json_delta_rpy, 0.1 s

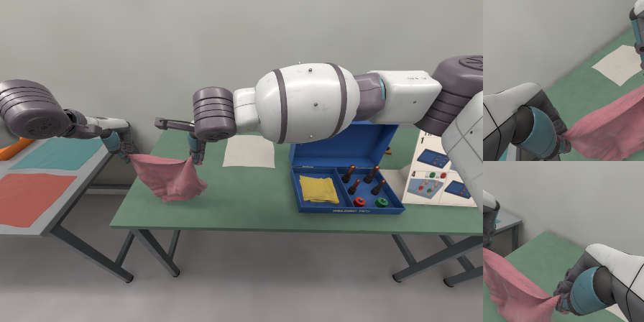R 622 143 256, -2 26 -97, 99 12 1, 0, tips 22 52 154, 33 66 156, 6 62 154. L 626 361 256, 1 1 -100, -100 9 -1, 0, tips 20 -49 154, 26 -66 155, 6 -61 154. Base. Head 0 44. Camera 198 0 646, 72 0 -69, 0 -100 0

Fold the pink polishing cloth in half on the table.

{"right": {"position": {"x": -4.0, "y": 1.4, "z": -5.8}, "rotation": {"roll": 0.1, "pitch": -0.6, "yaw": 0.0}}, "left": {"position": {"x": -3.6, "y": 0.0, "z": -6.2}}}
